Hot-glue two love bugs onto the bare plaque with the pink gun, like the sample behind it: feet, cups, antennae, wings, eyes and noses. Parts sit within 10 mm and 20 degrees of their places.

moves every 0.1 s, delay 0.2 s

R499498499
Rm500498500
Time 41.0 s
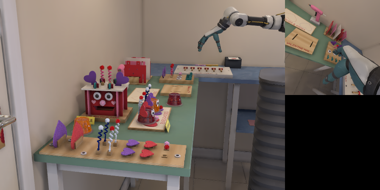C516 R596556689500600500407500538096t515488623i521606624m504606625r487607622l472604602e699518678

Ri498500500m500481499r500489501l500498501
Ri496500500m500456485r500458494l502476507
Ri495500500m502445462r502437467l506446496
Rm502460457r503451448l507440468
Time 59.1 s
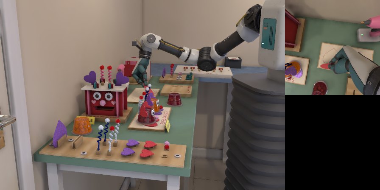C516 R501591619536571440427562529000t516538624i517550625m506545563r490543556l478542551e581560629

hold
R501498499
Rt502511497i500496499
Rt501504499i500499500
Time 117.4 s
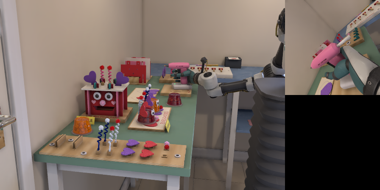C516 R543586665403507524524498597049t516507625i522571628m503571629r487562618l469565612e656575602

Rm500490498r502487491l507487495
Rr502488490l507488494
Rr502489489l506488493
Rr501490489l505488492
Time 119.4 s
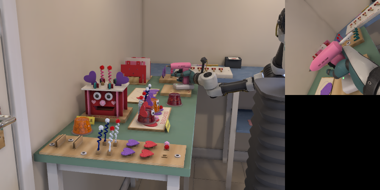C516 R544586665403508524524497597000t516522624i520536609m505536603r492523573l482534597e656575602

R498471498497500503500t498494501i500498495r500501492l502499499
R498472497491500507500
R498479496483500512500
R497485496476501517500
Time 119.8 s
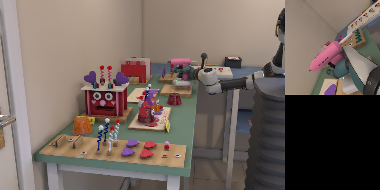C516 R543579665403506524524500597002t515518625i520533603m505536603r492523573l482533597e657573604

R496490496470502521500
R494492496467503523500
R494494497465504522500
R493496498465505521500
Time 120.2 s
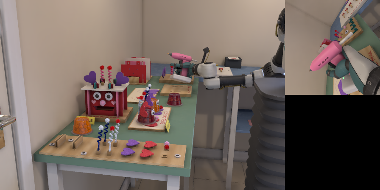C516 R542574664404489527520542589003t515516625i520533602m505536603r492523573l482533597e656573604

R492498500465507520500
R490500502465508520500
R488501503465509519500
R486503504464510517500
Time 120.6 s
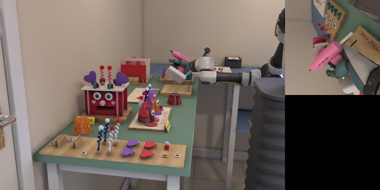C516 R539573665412479542509580559004t515516625i520533602m505536603r492523573l482533597e650575602

R485503503464511516500
R483503502463512515500
R482502500463512514500
R480501497463512513500
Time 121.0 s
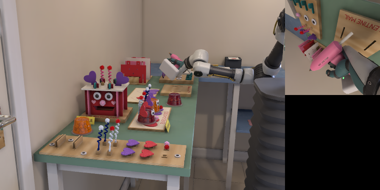C516 R534575667422483560495598521004t515516625i520533602m505536603r492523573l482533597e643575602

R479500494463513513500
R478498492463513513500
R478496489463512512500
R478494486462512512500
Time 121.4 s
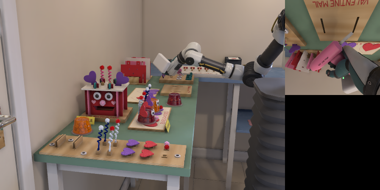C516 R526577667436507577475592471004t515516625i520533602m505536603r492523573l482533597e628572602

R478492483462512512500
R478491481462512512500
R479491479462511512500
R479492477462511512500
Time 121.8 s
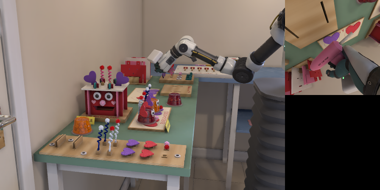C516 R519577662445532577457568440004t515516625i520533602m505536603r492523573l482533597e620569604

R480494477463511511500
R480496476462511511500
R480498475461510511500
R480501474462510511500
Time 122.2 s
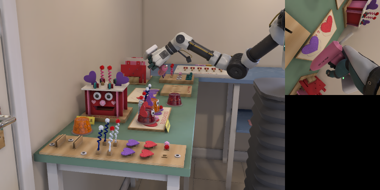C516 R509576652448562559437519424004t515516625i520533602m505536603r492523573l482533597e613563605

R480503475462510511500
R479507475461509510500
R477509476461509510500
R475512476461509510500
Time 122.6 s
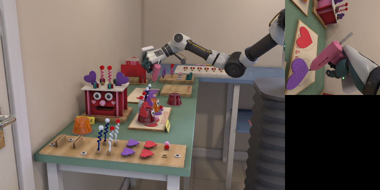C516 R501579642445578529429474435004t515516625i520533602m505536603r492523573l482533597e611562605

R475513477462510509500
R476514478464510508500
R479512481469509506500
R485509485477507504500
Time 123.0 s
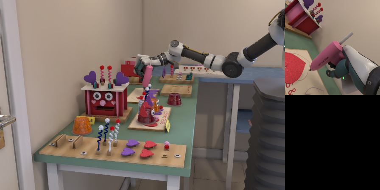C516 R492584633438578500427443463004t515516625i520533602m505536603r492523573l482533597e607562603

R492505491486505502500
hold
R500497498499501500500
hold
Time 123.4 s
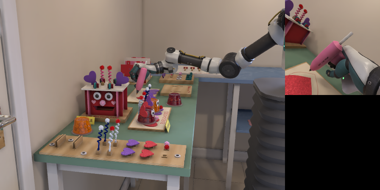C516 R486588628434573484428432487004t515516625i520533602m505536603r492523573l482533597e603562599

hold
hold
hold
R502497498
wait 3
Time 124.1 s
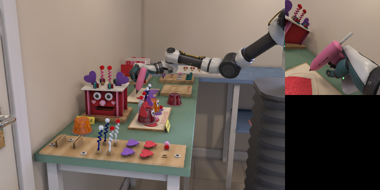C516 R486588628433573484428432488004t515516625i520533602m505536603r492523573l482533597e603562599

Ri500498495m500498494
hold
Ri500499495m500499495
Ri500500497
Ri500500496
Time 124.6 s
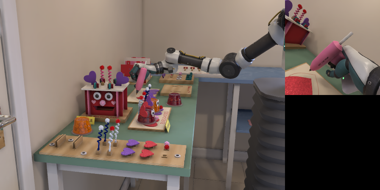C516 R486588628434573484428432488002t515516625i520532597m505535597r492523573l482533597e603562599

Ri499499495m501500499
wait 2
Ri500499500m500499500
Ri501498500m499499500
Ri501497499
Ri501496497m498499499
Ri501496495m499499498
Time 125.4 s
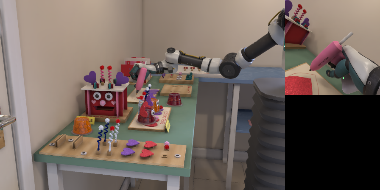C516 R486588628434573484428432488002t515516625i520532597m505534597r492523573l482533597e603562599

R500499500i500497494m500499498
R497504502500501500500
R495507504500501501500
R495509504
R497506503501501500500
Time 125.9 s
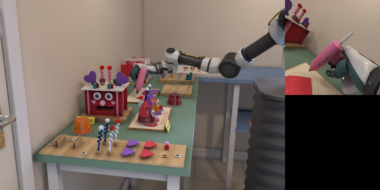C516 R486589629433573484428432488001t515516625i520530595m505534596r492523573l482533597e602561599

R499504500
R501501499
R501499498500500500500
hold
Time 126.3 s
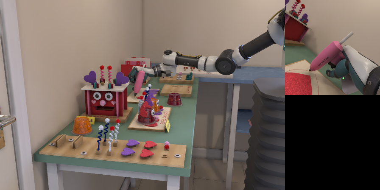C516 R484593630433572485428431489001t515516625i520530595m505534595r492523573l482533597e598558599

hold
hold
Ri499500495m501498492
Ri499499494m501495489
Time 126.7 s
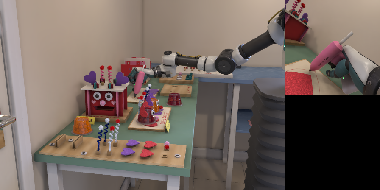C516 R484593630433572484429431489001t515516625i520530595m505534595r492523573l482533597e598558599

Ri499499495
Rm500495493
Rt500502500
Ri499499496
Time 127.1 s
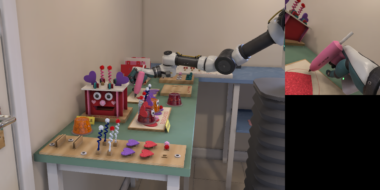C516 R484593630433572484429431489001t515516625i519531593m505533592r492523573l482533596e598558599

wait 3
Ri500498493m500496490
Rm500495488
hold
hold
Ri500499496m500495491
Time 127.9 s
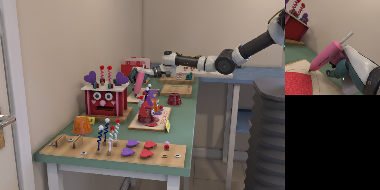C516 R484593630433572484429431489001t515516625i519531590m505533590r492523573l482533596e598558599

hold
Rt500503500
hold
hold
Ri500499494m501499493
Ri500498493m501496489
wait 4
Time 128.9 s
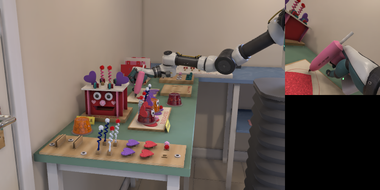C516 R484593630433572484429431489001t515516625i519531588m505534589r492523573l482533596e598558599

Ri499499495
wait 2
R503497497
R504497494
R505497492
R504497491
R503497493
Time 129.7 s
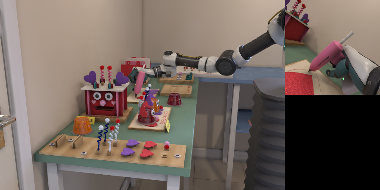C516 R484593629433572484429431489001t515516625i519532588m505534589r492523573l482533596e599559599

hold
R502497498
hold
hold
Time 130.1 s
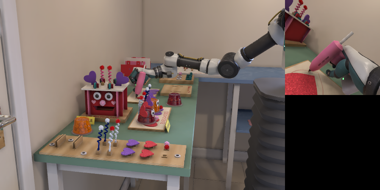C516 R485593627433572484429431489001t515516625i519532588m505534589r492523573l482533596e601562598

Ri500501506m500502508
Rm500505510
Ri501501506m500508512
Ri501500505m500507510
Ri500499503m500500505
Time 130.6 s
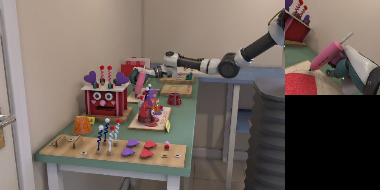C516 R485593627433572484429431489003t515517625i519533596m506537597r492523573l482533596e601562598

Ri500499504m500496501
Ri499500502m500495498
hold
hold
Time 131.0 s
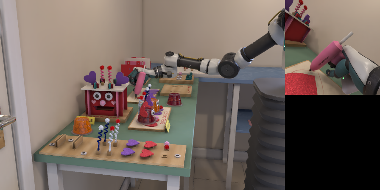C516 R485593627433572484429431489003t515517625i520533601m506538604r492523573l482533596e601562598

Ri500500499
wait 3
R503487502500500500500
R506477506497501500500
R514474511490502499500
R525480512481503498500
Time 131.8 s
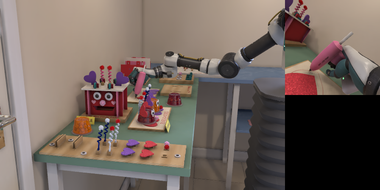C516 R485591628432572484429431489002t515517625i519533600m506536603r492523573l482533596e603562599

R540483516469504497500
R551484518459505496500
R556485521454506496500
R554487520455506497500
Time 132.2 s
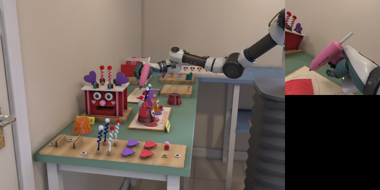C516 R493585632433568471427432507002t515517625i519533600m506536603r492523573l482533596e611563604

R545489517463505498500
R533490513472503499500
R524492509479502499500
R521494508481502499500
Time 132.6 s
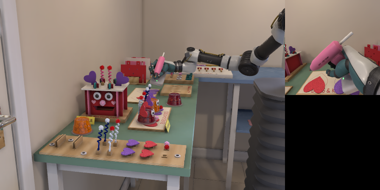C516 R513580639432546443427451547002t515517625i519533600m506536603r492523573l482533596e631561614

R526497510476502498500
R531499513471502498500
R531502514471503499500
R526504512476503500500
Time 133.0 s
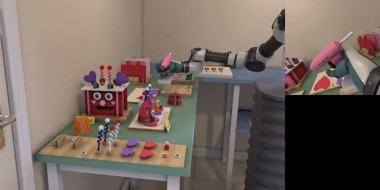C516 R522578643431529434428468562002t515517625i519533600m506536603r492523573l482533596e640558619

R516512507484502500500
R507519503
R501520499
R500515498
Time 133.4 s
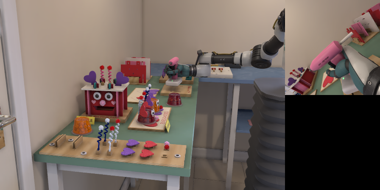C516 R532579648428507431430491571002t515517625i519533600m506536603r492523573l482533596e645555621

hold
hold
hold
hold
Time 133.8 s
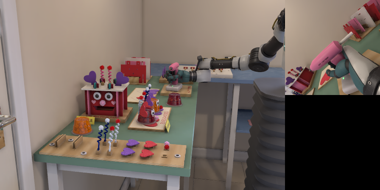C516 R532586648429506430430492571002t515517625i519533600m506536603r492523573l482533596e642558618

R501500499499500500500t500501500r500499496
Rr500500498l501500500
Rt500499500i500501500m500501500r500501500l499501500
Rt500496500i501503501m500503501r499502501l499502501
Rt500494500i501504502m500505502r499503501l499502501
R501499500t500479500i503531521m499529516r497528531l494537512
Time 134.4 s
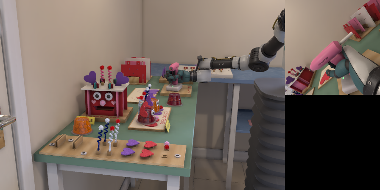C516 R532586648429506430430492571004t515516625i519533600m506537603r492524575l481534597e642558618

R507499505t500475498i502537523m498538517r496564544l493563508
R516497514t500478497i501540517m499534515r497566536l494551505
R528495526t500495499i500528505m500526507r499533513l498519499
R536492534t500506501i499518501m500517504r500512502l499503499
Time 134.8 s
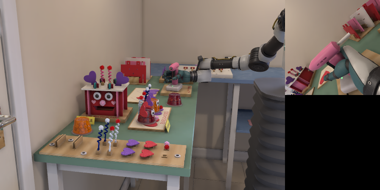C516 R533586650429506430430493571059t515494625i522566623m504569620r488566616l474583610e642558618

R534484532504499500500t500511501i499510500r500503501
R525473523509496500500t500509500i500505500m500505500r500505500l499503499
R512454511519492499500m500502500
R502437500530487499500
